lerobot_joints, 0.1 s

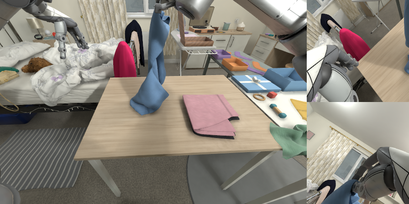R joints 97 40 -48 90 -148 56 -122, 737 87 1233, 75 34 -57, 52 24 82, 0, tips 19 51 132, 24 67 134, 5 56 138, -11 57 132. L joints 59 79 -13 116 82 -103 45, 575 400 1105, 0 0 -100, -100 0 0, 104, tips 9 10 133, 25 -112 135, 6 -113 135, -11 -113 131. Torso joints 549. Base. Camera 139 16 1257, 75 13 -65, 16 -99 0
{"right_j1.pos": 96.9, "right_j2.pos": 39.8, "right_j3.pos": -48.1, "right_j4.pos": 90.5, "right_j5.pos": -148.3, "right_j6.pos": 56.0, "right_j7.pos": -122.1, "right_grip.pos": 0, "right_thumb_x.pos": 18.8, "right_thumb_y.pos": 51.2, "right_thumb_z.pos": 132.1, "right_index_x.pos": 24.2, "right_index_y.pos": 67.2, "right_index_z.pos": 133.8, "right_middle_x.pos": 5.2, "right_middle_y.pos": 55.7, "right_middle_z.pos": 137.6, "right_ring_x.pos": -11.1, "right_ring_y.pos": 56.9, "right_ring_z.pos": 131.6, "left_j1.pos": 59.5, "left_j2.pos": 78.9, "left_j3.pos": -13.3, "left_j4.pos": 116.2, "left_j5.pos": 81.7, "left_j6.pos": -102.5, "left_j7.pos": 45.1, "left_grip.pos": 100, "left_thumb_x.pos": 8.8, "left_thumb_y.pos": 9.9, "left_thumb_z.pos": 133.1, "left_index_x.pos": 24.9, "left_index_y.pos": -112.3, "left_index_z.pos": 134.9, "left_middle_x.pos": 6.5, "left_middle_y.pos": -112.5, "left_middle_z.pos": 135.3, "left_ring_x.pos": -11.4, "left_ring_y.pos": -113.2, "left_ring_z.pos": 131.3, "t1.pos": 549.0, "forward.pos": 0.0, "left.pos": 0.0, "turn_left.pos": 0.0}

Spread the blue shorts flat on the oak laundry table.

{"right_j1.pos": 96.9, "right_j2.pos": 39.8, "right_j3.pos": -48.0, "right_j4.pos": 90.5, "right_j5.pos": -148.3, "right_j6.pos": 56.0, "right_j7.pos": -122.1, "right_grip.pos": 0, "right_thumb_x.pos": 21.9, "right_thumb_y.pos": 79.4, "right_thumb_z.pos": 115.8, "right_index_x.pos": 22.8, "right_index_y.pos": 55.3, "right_index_z.pos": 129.6, "right_middle_x.pos": 5.7, "right_middle_y.pos": 40.5, "right_middle_z.pos": 129.5, "right_ring_x.pos": -11.1, "right_ring_y.pos": 56.9, "right_ring_z.pos": 131.6, "left_j1.pos": 59.7, "left_j2.pos": 79.6, "left_j3.pos": -15.2, "left_j4.pos": 117.9, "left_j5.pos": 81.7, "left_j6.pos": -100.9, "left_j7.pos": 47.2, "left_grip.pos": 94, "left_thumb_x.pos": 9.8, "left_thumb_y.pos": 4.2, "left_thumb_z.pos": 133.6, "left_index_x.pos": 24.9, "left_index_y.pos": -106.7, "left_index_z.pos": 135.4, "left_middle_x.pos": 6.5, "left_middle_y.pos": -106.5, "left_middle_z.pos": 135.3, "left_ring_x.pos": -11.4, "left_ring_y.pos": -107.2, "left_ring_z.pos": 131.3, "t1.pos": 549.4, "forward.pos": 0.0, "left.pos": 0.0, "turn_left.pos": 0.0}
